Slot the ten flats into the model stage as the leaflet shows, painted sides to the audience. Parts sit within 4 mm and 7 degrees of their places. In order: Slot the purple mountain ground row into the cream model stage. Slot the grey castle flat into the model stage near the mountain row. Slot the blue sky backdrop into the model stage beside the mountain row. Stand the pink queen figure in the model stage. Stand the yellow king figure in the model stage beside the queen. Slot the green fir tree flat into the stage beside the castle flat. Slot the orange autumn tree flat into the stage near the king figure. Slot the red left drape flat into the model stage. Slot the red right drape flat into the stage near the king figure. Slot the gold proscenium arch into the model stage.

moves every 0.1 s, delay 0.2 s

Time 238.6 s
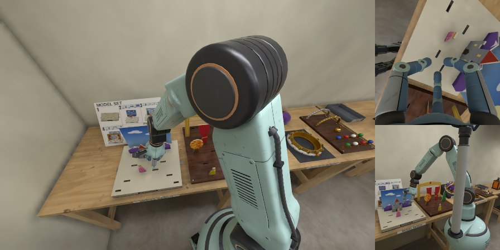C545 R463645329475597496484500599029t500477646i520512647m481511647e520519287

R556496498
R555496498501501500500
R555497499
R556499499
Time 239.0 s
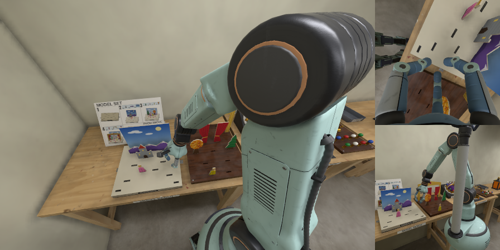C545 R487643328474596496485500599029t500477646i520512647m481511647e532515281

R555503499
R555505498500500499500
R555507498
R552508499501500500500
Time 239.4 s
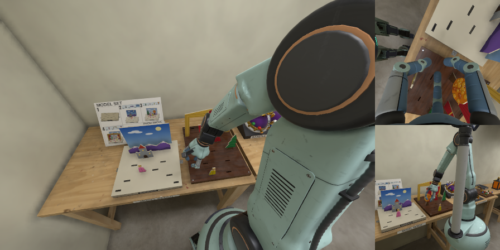C545 R512643327473596497485499599029t500477646i520512647m481511647e540513278

R542509499
R531511499
R517515500
R505517500
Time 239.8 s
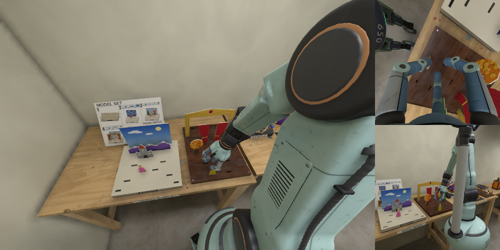C545 R532646326472596498485498599029t500477646i520512647m481511647e544513281

R501513500
R500506501
hold
hold
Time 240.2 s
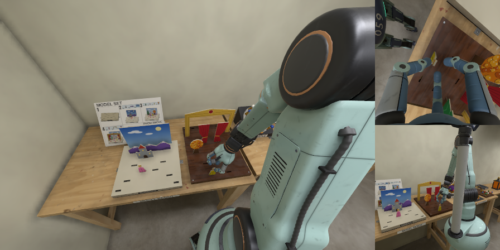C545 R535652326472596497485498599029t500477646i520512647m481511647e545515287

R500500500
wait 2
R500511499t500504500i495497500m504497500
R501521499
R501525500499501500500t500504500i495497500m504497500
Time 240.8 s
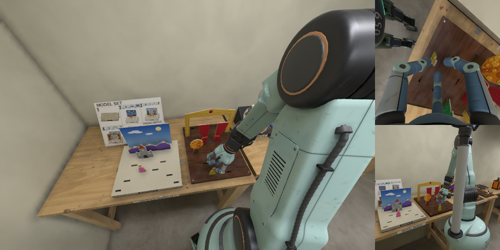C545 R535653326473596498485498599029t500478646i519511647m481511647e545516289

R500523501t500504500i495497500m505497500
R500518500t500504500i495497500m505498500
R500512499t500504501i495497500m505498500
R501507499t500504500i495497499m505497499
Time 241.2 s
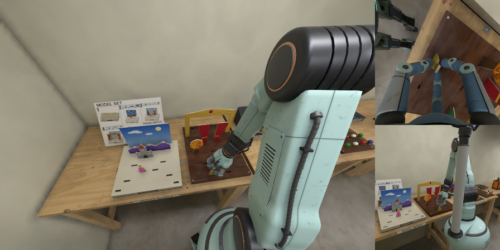C545 R535663326472596497486499599016t500483646i513508647m486508647e547521300

R500503500t500505500i495497500m505497500
Rt500502500i495497500m504497500
Rt500500499i500500499m505497500
Rt500503499i497498499m502498499
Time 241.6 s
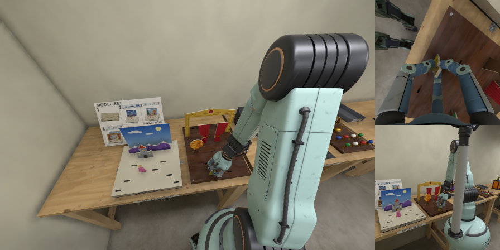C545 R535666326473596497486499599006t500487647i508505647m491506647e547523302

R500501500t500512495i487492492m512493492
Rt500520489i477486483m521487483
Rt500524485i472482476m527483476
hold
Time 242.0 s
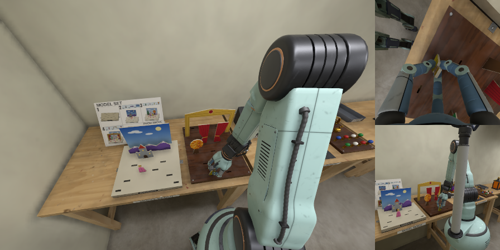C545 R535666326473596497486499599002t500489647i506505647m494505647e547523302

Ri474483477m526484478
R500498500
R500490500
R499480500
R497470500
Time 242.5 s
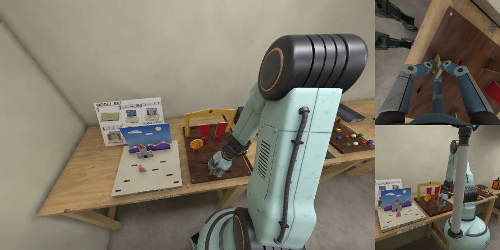C545 R535665326473596497486499599000t500489646i505504646m494504646e547522300

R492466501
R480472502500499500500
R467481504
R456488506
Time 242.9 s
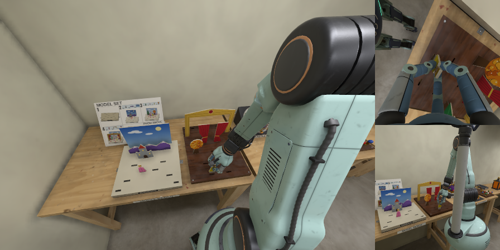C545 R532652326473596497486499599000t500489646i505504646m494504646e544515286

R450491506
R448495505
R446499504
R447501503
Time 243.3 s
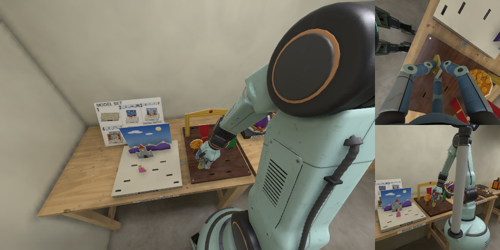C545 R513647328474596497485499599000t500489646i505504646m494504646e537514283

R447502503
R447502503
R447502504
R448502504
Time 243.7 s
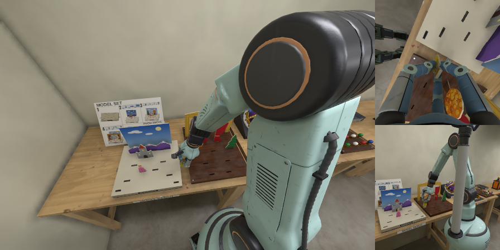C545 R489648330474596497485499599000t500489646i505504646m494504646e528517287

R448503504
R450503503
R454503503
R466506502
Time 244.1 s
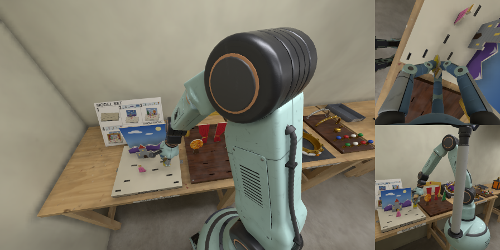C545 R467649331474596497485499599000t500489646i505504646m494504646e517522291

R480511501
R491514501
R497515501
R500512500
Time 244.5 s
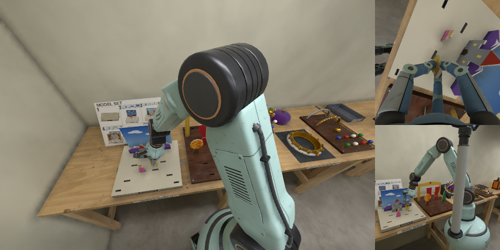C545 R454652332473596497485499599000t500489646i505504646m494504646e510526294

R500507500
R501503500
hold
R500501500
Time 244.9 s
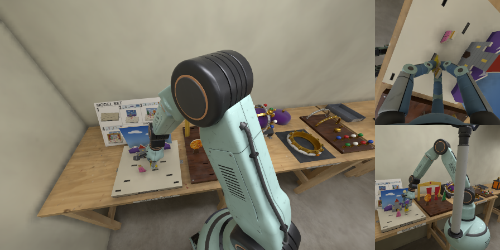C545 R454656332473596497485499599000t500489646i505504646m494504646e509528296

hold
hold
hold
R500502501498501500500
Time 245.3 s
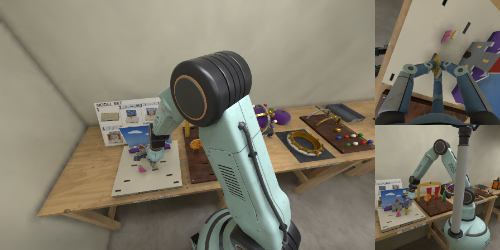C545 R454657332473596497485499599000t500489646i505504646m494504646e509528296

R500505501497501500500
R500507501
R500508500499500500500
R500510500
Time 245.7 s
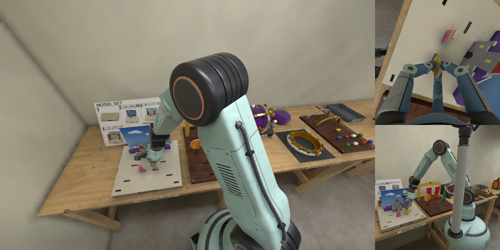C545 R454659332473596495486501599000t500489646i505504646m494504646e508529298

R500511500
R500511500
R500510500
R500508500
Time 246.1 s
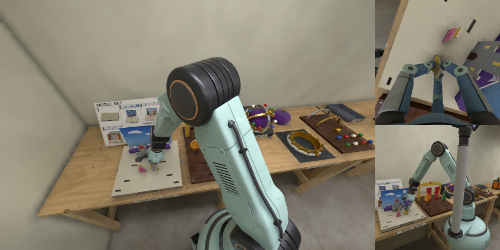C545 R454663332473596494486502599000t500489646i505504646m494504646e506532300

R500505500
hold
hold
Rt500512494i485491490m514491490
R500501500t500499500i499500500m501500500
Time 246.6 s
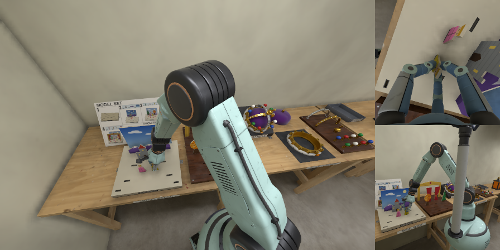C545 R454665333473596495486502599001t500489646i505505646m494505646e505533301

Rt500498500i502501500m498501500
R500499500t500496500i503502500m497502500
R500490500t500490500i510505500m490505500
R500479500t500487500i512506500m489505500
R501466500t500493500
R505458501t500499500i506502500m495502500
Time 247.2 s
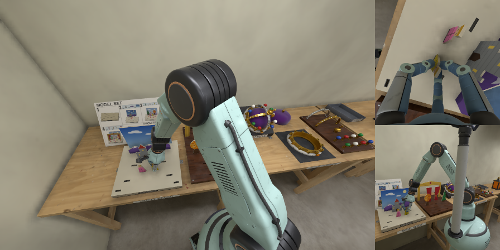C545 R454662332473596494486502599016t500481647i511508647m488508646e507530299

R516462505
R529473509500500501500
R541483513500500502500
R550488515500500502500m499500500
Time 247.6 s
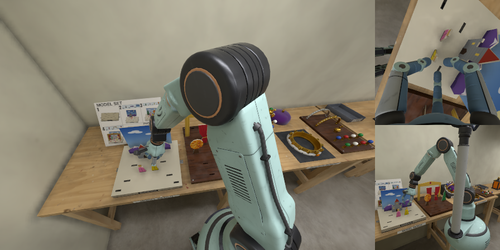C545 R459646334473596495486501599029t500477647i519511647m481511646e517522292

R552490516499500502500
R552490516
R551491517500500501500
R553491517500500502500
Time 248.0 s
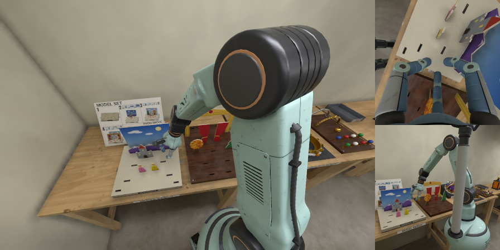C545 R480640341469595494486502599029t500477647i519511647m480511646e528518290

R552491516500500502500
R552491516500500501500
R552491517500500501500
R553490517500500501500
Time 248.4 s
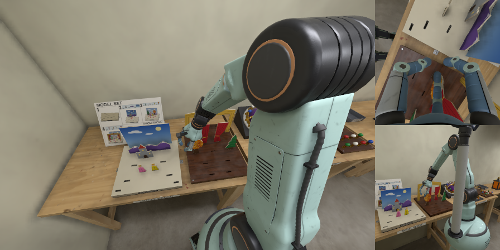C545 R503636348465594494486501599029t500477647i520511647m480511646e537517290

R553491517500500502500
R552493516500499502500
R553494517500499502500
R553494517500500503500
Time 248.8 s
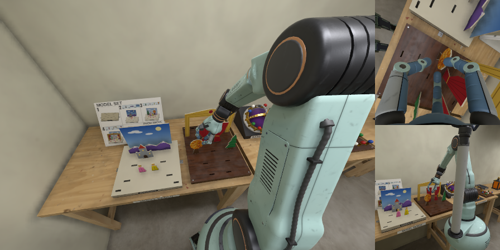C545 R526632355462592494486500599029t500477647i520511647m480511646e546518293

R553496517500500503500
R553497517500500504500
R552498517500500504500
R550499516500500504500
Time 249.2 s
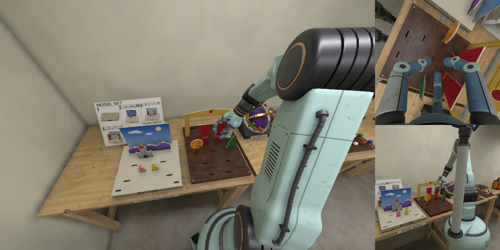C545 R549629362457590494486500599029t500477647i520511647m480511646e556522300

R540502512500500504500
R527506508
R514511505501500501500
R504515502
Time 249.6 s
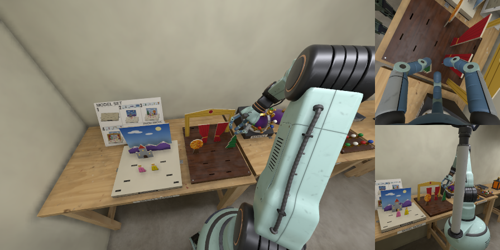C545 R568629368450587494486499599029t500477647i520511647m480511646e566529307

R500512500
R500506500
hold
hold
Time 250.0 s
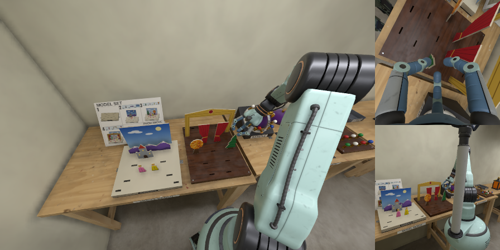C545 R571634369450586494486498599029t500477647i520511647m480511646e568531309

hold
R500510500500500499500t500505500i496497500m504498500
R500519500
R500523500t500505500i496498500m504498500
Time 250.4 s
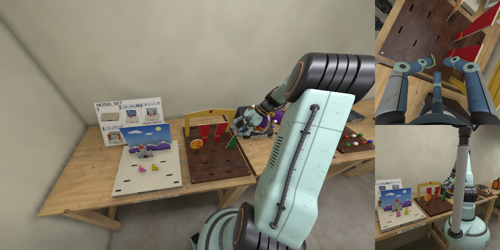C545 R571636369451587494486498599027t500478647i519511647m481511646e568531310

R500522500t500505500i495498500m504498500
R500517500t500505500i495498500m504498500
R500511500t500505500i495497500m504498500
R500506500t500505500i495497500m504497500
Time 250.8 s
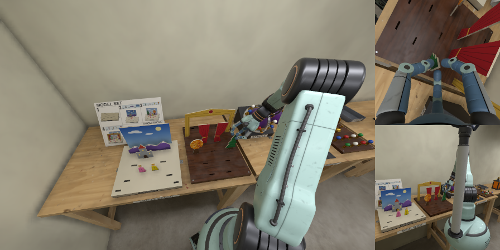C545 R571645369451587494486498599015t500485647i513508647m486508647e570535314

R500503500t500505500i495497500m504497500
Rt500500499i500499500m505497500
Rt500499499m505497499
Rm506496499
